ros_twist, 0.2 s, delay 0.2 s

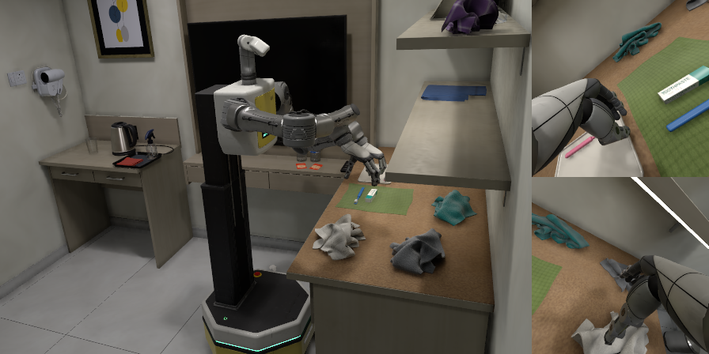R 554 -131 211, 0 0 -100, 96 -28 0, 104, tips 9 -10 133, 25 112 135, 7 113 135, -11 113 131. L 524 311 61, 2 0 -100, -100 4 -2, 21, tips 16 -32 134, 25 -69 135, 6 -69 135, -11 -70 132. Base. Camera 884 -1787 887, -37 85 -36, 92 38 -7

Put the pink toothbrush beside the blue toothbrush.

right_twist: {linear: {x: 0.000, y: 0.000, z: 0.000}, angular: {x: 0.00, y: 0.00, z: 0.00}}
right_gripper: {position: 0.104}
right_thumb: {thumb_x: 0.000, thumb_y: 0.000, thumb_z: 0.000}
right_index: {index_x: 0.000, index_y: 0.000, index_z: 0.000}
right_middle: {middle_x: 0.000, middle_y: 0.000, middle_z: 0.000}
right_ring: {ring_x: 0.000, ring_y: 0.000, ring_z: 0.000}
left_twist: {linear: {x: 0.048, y: 0.176, z: -0.002}, angular: {x: -0.01, y: -0.01, z: 0.05}}
left_gripper: {position: 0.021}
left_thumb: {thumb_x: 0.000, thumb_y: 0.000, thumb_z: 0.000}
left_index: {index_x: 0.000, index_y: 0.000, index_z: 0.000}
left_middle: {middle_x: 0.000, middle_y: 0.000, middle_z: 0.000}
left_ring: {ring_x: 0.000, ring_y: 0.000, ring_z: 0.000}
cmd_vel: {linear: {x: 0.000, y: 0.000}, angular: {z: 0.00}}
